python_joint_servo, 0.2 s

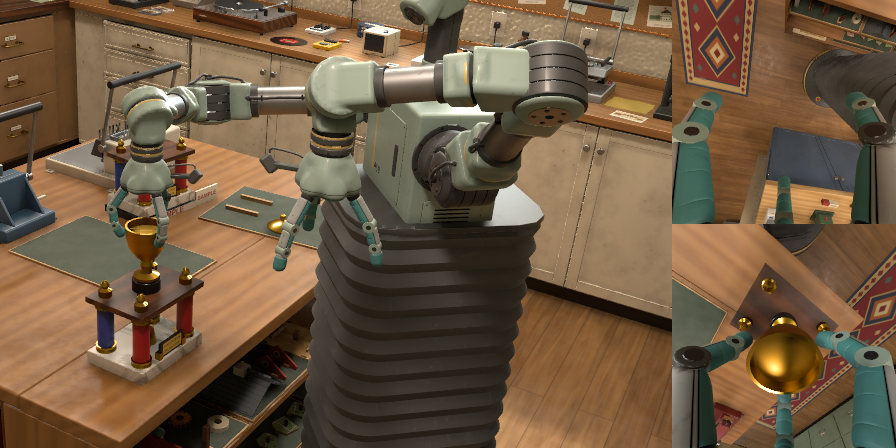R joints 82 20 -75 86 -144 127 146, 543 -82 277, 0 0 -100, 60 80 0, 80, tips 0 -48 147, 42 24 146, -41 24 146. L joints -2 130 12 122 -78 90 -84, 327 364 455, 0 0 -100, 0 -100 0, 142, tips 0 82 147, 71 -41 147, -71 -41 147. Torso joints 457. Base. Camera 664 1471 1019, -28 -87 -41, -96 26 9
right.servo_j([1.439, 0.352, -1.308, 1.500, -2.505, 2.216, 2.547])
right.gripper.move(0.080)
right.move_thumb(0.000, -0.048, 0.147)
right.move_index(0.042, 0.024, 0.146)
right.move_middle(-0.041, 0.024, 0.146)
left.servo_j([-0.034, 2.274, 0.208, 2.137, -1.356, 1.579, -1.469])
left.gripper.move(0.142)
left.move_thumb(0.000, 0.082, 0.147)
left.move_index(0.071, -0.041, 0.147)
left.move_middle(-0.071, -0.041, 0.147)
torso.move(0.457)
base.move(0.000, 0.000, 0.000)

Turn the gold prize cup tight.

right.servo_j([1.505, 0.363, -1.417, 1.495, -2.358, 2.090, 1.957])
right.gripper.move(0.090)
right.move_thumb(0.000, -0.053, 0.147)
right.move_index(0.046, 0.027, 0.146)
right.move_middle(-0.046, 0.027, 0.146)
